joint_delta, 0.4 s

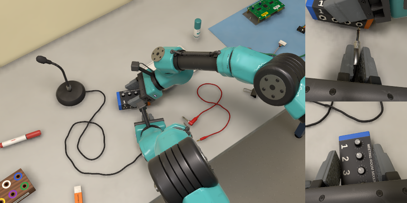R joints -7 68 55 47 34 89, 855 -11 42, 43 70 -57, 85 -52 0, 55. L joints -15 58 100 -3 -25 158, 752 10 24, 71 -43 -56, -52 -86 0, 12. Camera 221 415 1186, 42 -34 -84, -66 -75 -3

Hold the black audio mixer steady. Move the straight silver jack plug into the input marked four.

R499499503502498498490 L497513465504521499488
